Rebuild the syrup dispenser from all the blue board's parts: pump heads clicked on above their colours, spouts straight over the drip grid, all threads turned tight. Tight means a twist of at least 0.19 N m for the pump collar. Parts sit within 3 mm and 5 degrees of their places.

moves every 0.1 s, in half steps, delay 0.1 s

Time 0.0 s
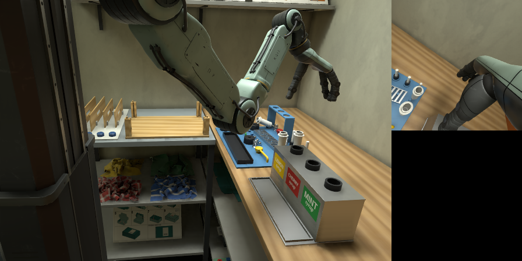C521 R598551485500600500600500507115t519487648i527625649m505626650r484626645e525553433

hold
B500500501
B499500505
B499500510
B498500516
B498500521
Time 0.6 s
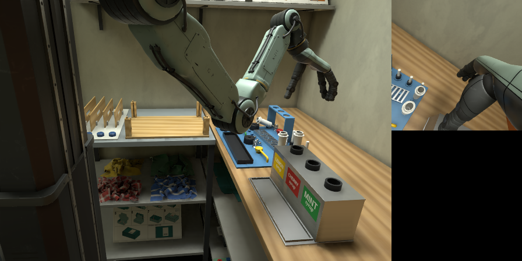C521 R596551487500600500600500508115t519487648i527625649m505626650r484626645e524553433

R499500502 B497500525
R499500502 B497500529
B496500534
B495500539
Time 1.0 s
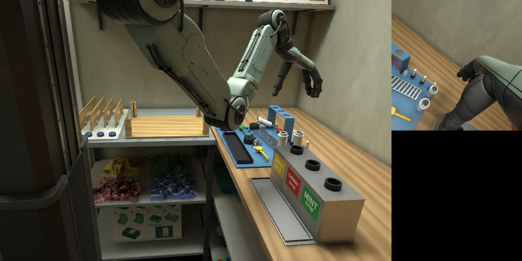C521 R586552497500600500599500515115t519487648i527625649m505626650r484626645e518553438

B495500543
R497498500 B495500546
B494500550
R500500500 B493500553
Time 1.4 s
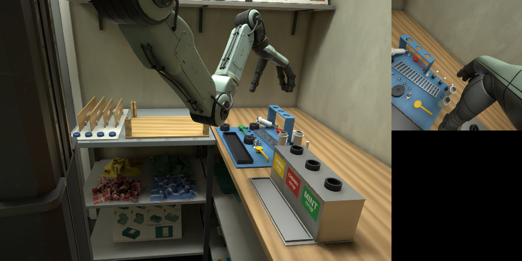C521 R567551513500600500596500528115t519487648i527625649m505626650r484626645e508553446

B493500556
B493500560
B493500563
B493499564
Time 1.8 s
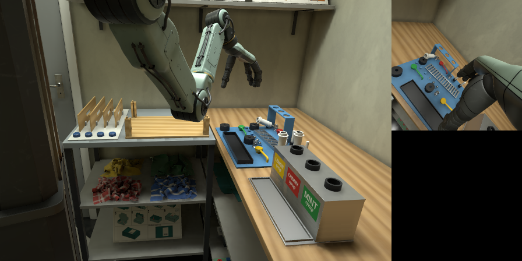C521 R538551530500600500590500544115t519487648i527625649m505626650r484626645e492553454

R500500500 B492499565
B492499567
R498498499 B492499568
B492499569
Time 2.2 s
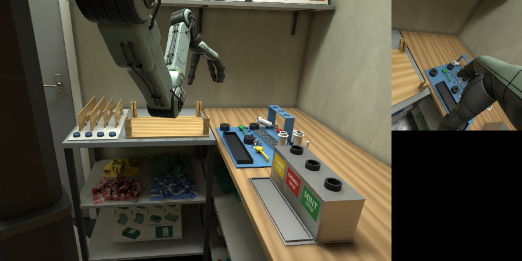C521 R502552543500600500579500562115t519487648i527625649m505626650r484626645e472553459

B492499569
B492499569
B492499568
B492499568
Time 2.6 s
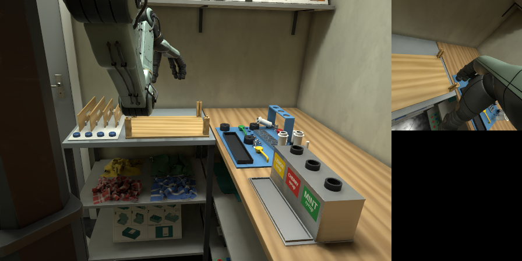C521 R462551549500600500564500577115t519487648i527625649m505626650r484626645e451553460

B492499567
B492499565
B492499563
B493499562
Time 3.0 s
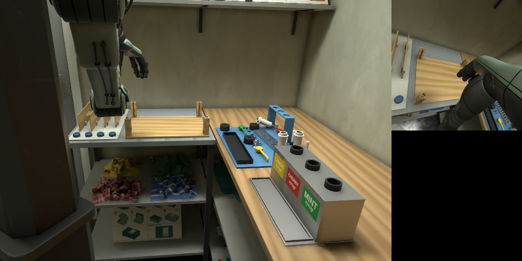C521 R423551546500600500547500589115t519487648i527625649m505626650r484626645e430553457

B494499559
B494499556
B494499553
B494500550
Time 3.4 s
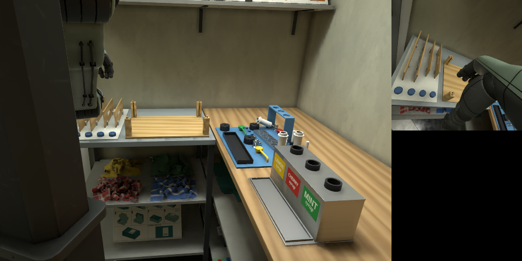C521 R389551537500600500529500596115t519487648i527625649m505626650r484626645e413553450

B494500546
R503500500 B495500543
B496500539
B496500534
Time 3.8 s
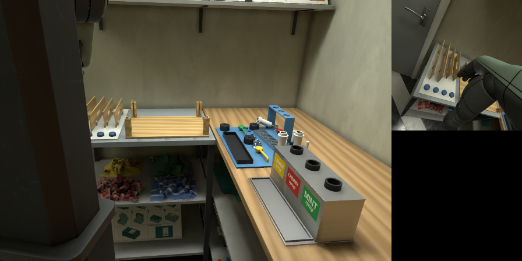C521 R364551525500600500515500599115t519487648i527625649m505626650r484626645e400553443

B497500530
B497500525
B498500521
R502500501 B498500516
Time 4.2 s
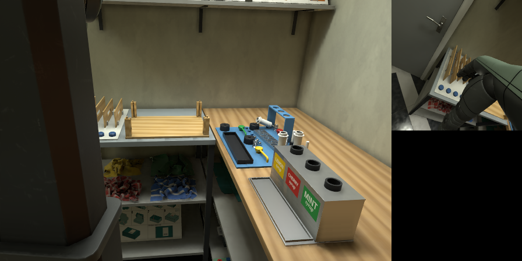C521 R349552515500600500506500600115t519487648i527625649m505626650r484626645e392553437

R503500503 B499500511
B499500505
hold
hold
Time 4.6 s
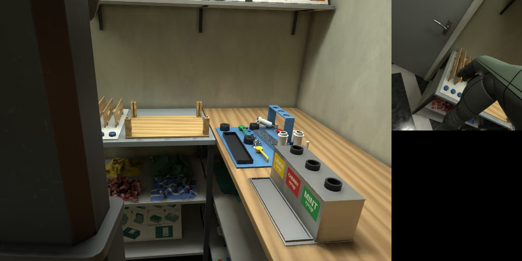C521 R344552512500600500502500600115t519487648i527625649m505626650r484626645e390553435

hold
B502500501
B508500502
B516500504
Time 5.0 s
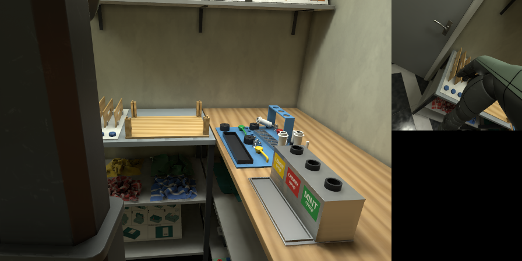C521 R344551512500600500502500600115t519487648i527625649m505626650r484626645e390553435

B525500507
B533500511
B540501513
B546501514
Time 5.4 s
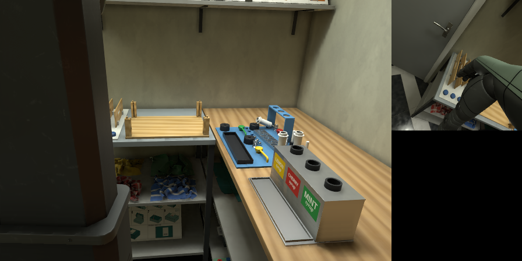C521 R342551520500600500501500600115t519487648i527625649m505626650r484626645e389553445

B551501513
B556501514
B559501515
B560501515
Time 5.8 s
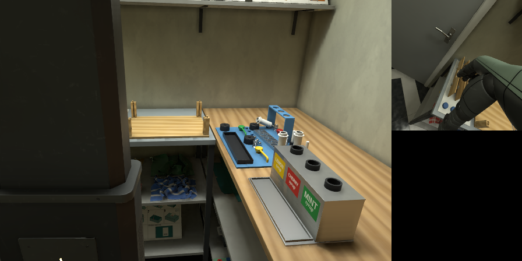C521 R335551538500600500496500600115t519487648i527625649m505626650r484626645e385553465

B560501516
B560501516
B558501515
B554501514
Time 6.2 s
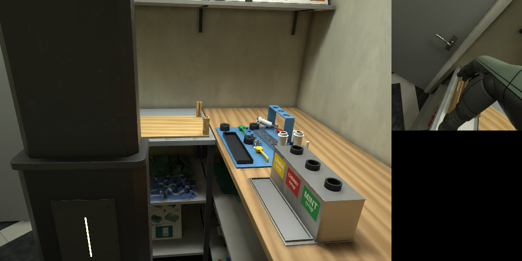C521 R326552560500600500491500600115t519487648i527625649m505626650r484626645e380553489

B549501512
B544501511
B538500509
B530500507
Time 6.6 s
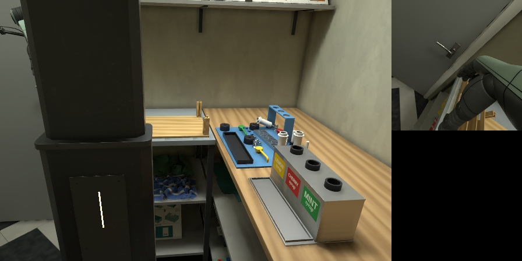C521 R317552578500600500487500599115t519487648i527625649m505626650r484626645e375553508

B522500506
B514500504
hold
B501500496
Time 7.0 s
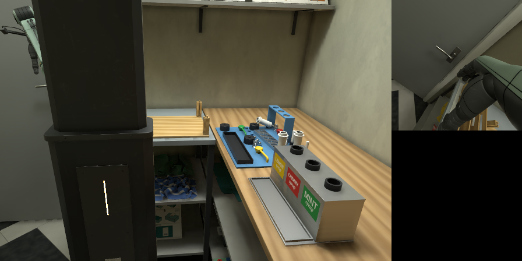C521 R314552586500600500485500599115t519487648i527625649m505626650r484626645e372553518

B500500487
B500500477
R503502505 B499500468
B500500460
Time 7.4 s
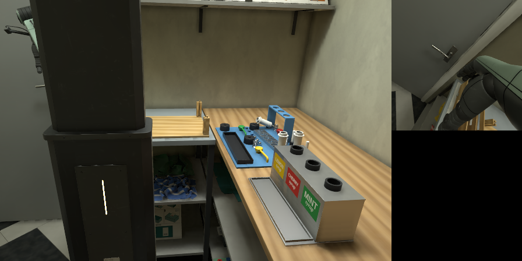C521 R318551590500600500489500599115t519487648i527625649m505626650r484626645e374553520

B500500454
R503498500 B500500448
B500500443
B500500439
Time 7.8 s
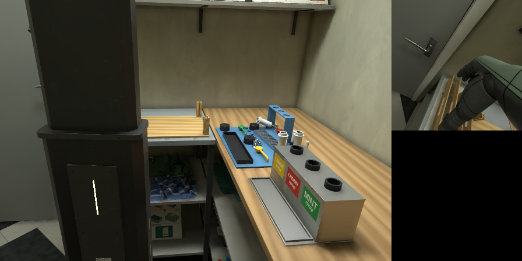C521 R339552605500600500503500600115t519487648i527625649m505626650r484626645e385553528

B500500437
B500500436
B500500437
B500500439
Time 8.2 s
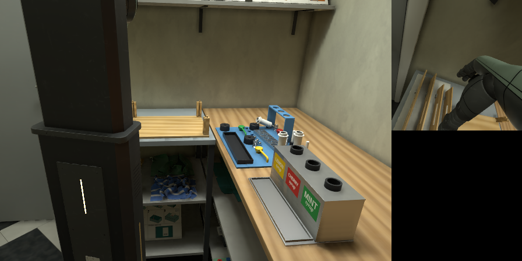C521 R370552620500600500522500598115t519487648i527625649m505626650r484626645e400553536

B500500442
B500500446
B500500452
B500500459
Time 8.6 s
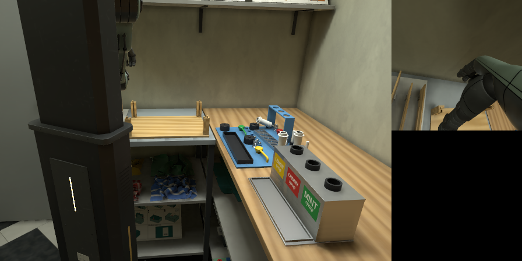C521 R402552629500600500539500592115t519487648i527625649m505626650r484626645e416553541

B500500467
R497500500 B500500476
B500500485
R496500499 B500500493
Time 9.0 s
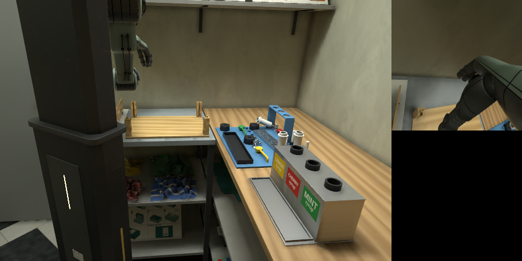C521 R419551631500600500548500588115t519487648i527625649m505626650r484626645e425553542

hold
hold
hold
hold
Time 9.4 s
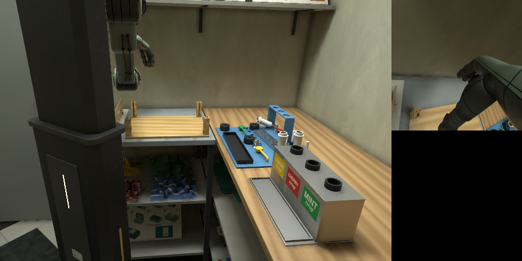C521 R422552631500600500550500587115t519487648i527625649m505626650r484626645e426553542

hold
Ri501500500r500492501
Ri502500500m501500500r500462497
Ri503500500m502500500r502428468
Rm503500500r502435444
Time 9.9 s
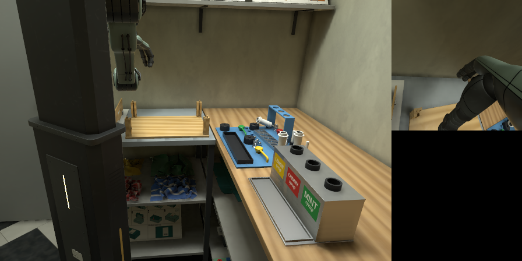C521 R422552631500600500550500587115t519487648i529625649m506626650r484602646e426553542

Rr504463440
Rr502491463
hold
hold
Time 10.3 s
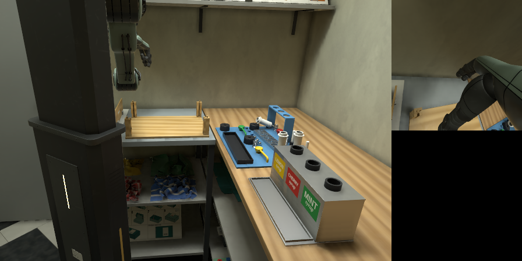C521 R422552631500600500550500587115t519487647i530625649m508626650r487548582e426553542

R522504482t500503501i500494501m500497500r500500499
R548508464t500506501i500491501m500493500
R565510449504500501500t500509501i500489500m500490500
R578512440507500501500t500511501i500490500m500489500
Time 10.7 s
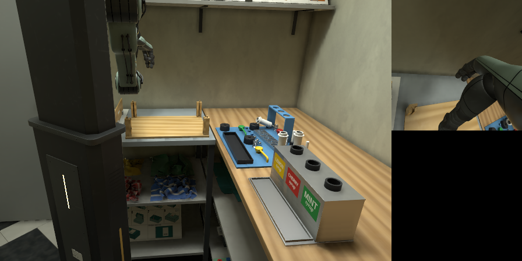C521 R429553626500600501550499587109t520491649i530617650m508621650r487548580e428556539

R583514433508500499500t500511500i500490500m500489500
R583514433507500498500t500511500i500489500m500489500
R580514434505500497500t500510500i500489500m500489500
R582516435505500497500t500510500i501489500m500489500
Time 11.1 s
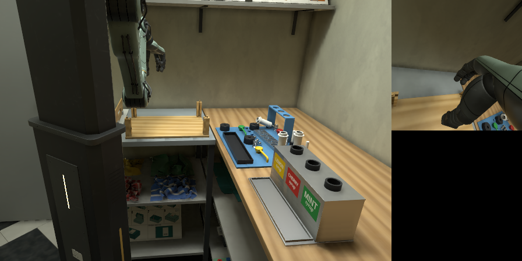C521 R447556612500600508550493587082t520505649i530604650m508607650r487548580e438567527

R583516433505500497500t500510500i501489500m500489500
R586514433504500495500t500509500i500489500m500489500
R583514433504500495500t500509500i500489500m500489500
R582514435504500495500t500509500i500495500m500489500
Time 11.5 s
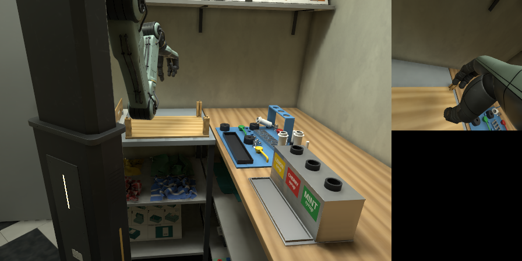C521 R466559597503599512549488586057t520516649i531591650m508594650r487548580e447575514

R582514435501500496500t500510500i500495500m500495500
R582514435501502496500t500508500m500495500
R583514436501502496500t500504499i499494499m500497499r500500499
R583516436499500494500t500500499i500499500m500499500
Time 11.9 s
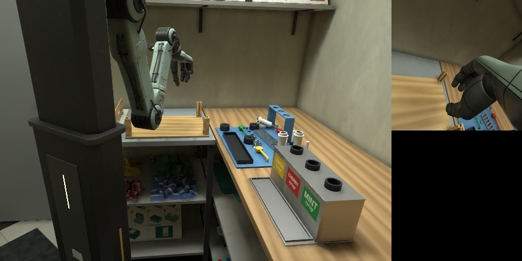C521 R484562583506599515549484586039t520527649i531584650m508585650r487548580e453580501

R582516435499500494500t500501500m500499500
R582514435499502494500t500508499i500498500m500497500r500500499
R582514435t500500501i500501500m500499500r500500501
R583514436498500496500t500501500i500499500r500500501
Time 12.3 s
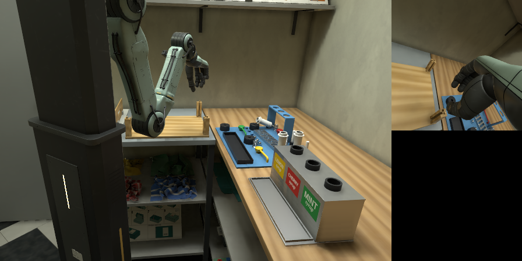C521 R503565568509598515548482586032t520531648i531582650m508582650r487548579e456582490

R583514436t500497500i500502500m500502500
R583514436497502497500t500499500
R583514436495502496500
R582514435
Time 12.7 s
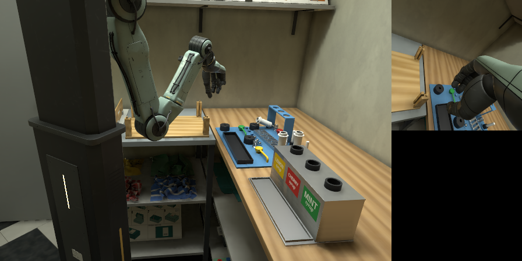C521 R521568554511598514548483586036t520529648i531583650m508584650r487548580e460582484

R582514435496502499500
R583514436496502499500
R585512438496500499500
R582514438494500501500
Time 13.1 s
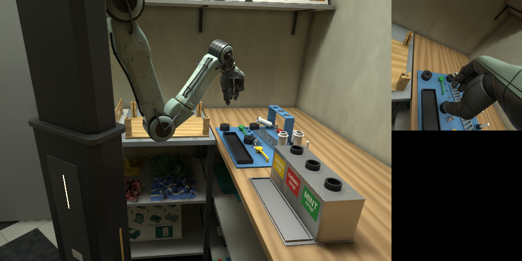C521 R540571540511599512548484586036t519528649i530584650m508584650r487548580e467581481

R583514436494500501500
R583514436496500502500
R583512436495500503500
R583512436495502503500
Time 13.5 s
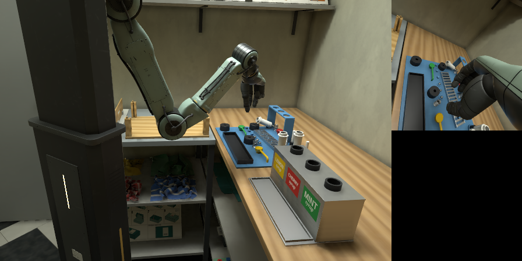C521 R558575525509599509548488587036t519528649i530584650m508584650r487548580e478578478

R583514436495502503500
R582514438496500505500
R575510443496500505500
R567508449496500505500
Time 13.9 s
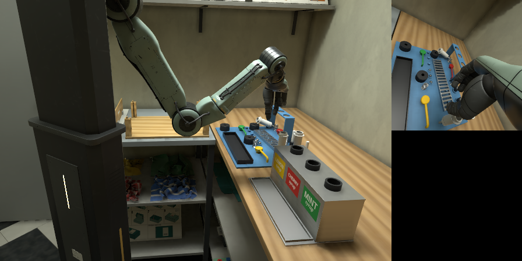C521 R577578511505600506548493587036t519528649i530584650m508584650r487548580e492572474

R553508461497500503500
R536506472499500502500
R517502486
hold
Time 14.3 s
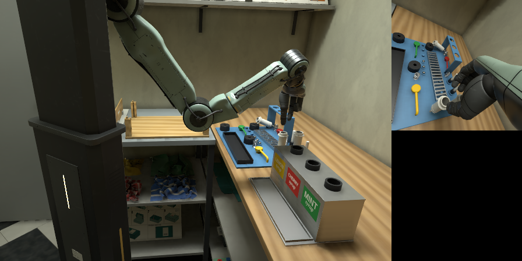C521 R587579503502600505548495588036t519528649i530584650m508584650r487548580e501567471

hold
hold
R499522504
R501544506
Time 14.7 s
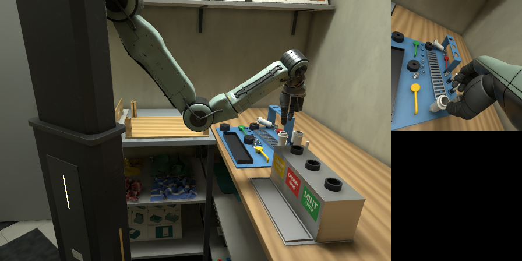C521 R587580503502600504548495587036t519528649i530584650m508584650r487548580e502566471

R499550504
R499546502498500499500
R500536500
R498526499
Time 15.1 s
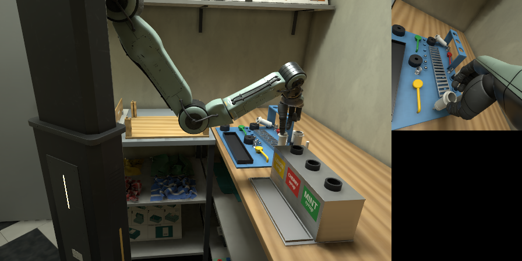C521 R587590504502600504548496588036t519528649i530584650m508584650r487548580e498569471

R498512499
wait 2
Rt500502500i500499500m500499500
Rt500505500i500496500m500496500
Rt500505500
